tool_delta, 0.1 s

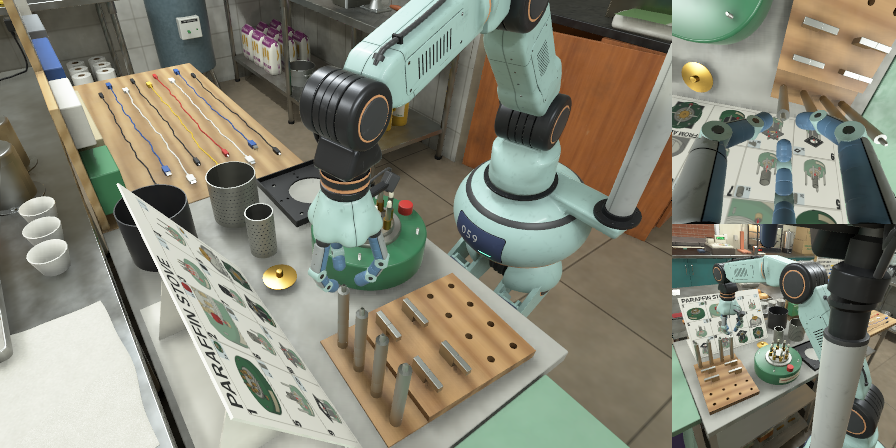R 12 449 427, 0 100 1, 27 0 -96, 30, tips 0 -23 147, 20 12 146, -20 11 147. Base. Camera 627, 0 64 77, 100 0 0

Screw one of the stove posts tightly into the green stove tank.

R500499504500500500499i500500500m500500500 B500500500
